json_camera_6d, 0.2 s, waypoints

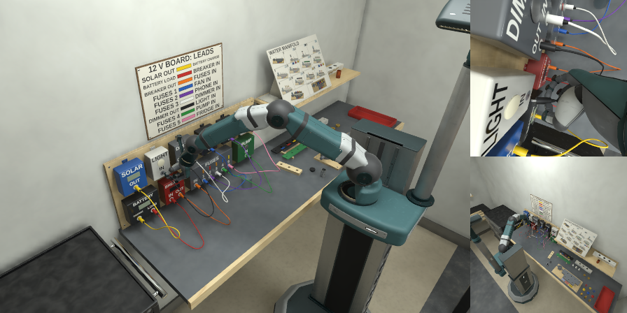R -285 95 1424, -86 47 19, 43 48 76, 0, tips 13 35 106, 24 56 107, 6 45 62. Base. Camera 1951, 0 -82 -57
{"arm": {"position": [-0.285, 0.095, 1.424], "rotation": [-0.268, -0.740, 0.617, 0.431, 0.481, 0.764], "gripper": 0.000, "thumb": [0.013, 0.035, 0.106], "index": [0.024, 0.056, 0.107], "middle": [0.006, 0.045, 0.062]}, "base": [0.000, 0.000, 0.000]}

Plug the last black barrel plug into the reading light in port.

{"arm": {"position": [-0.285, 0.096, 1.424], "rotation": [-0.271, -0.738, 0.618, 0.427, 0.483, 0.764], "gripper": 0.000, "thumb": [0.016, 0.041, 0.103], "index": [0.020, 0.051, 0.103], "middle": [0.006, 0.045, 0.062]}, "base": [0.000, 0.000, 0.000]}
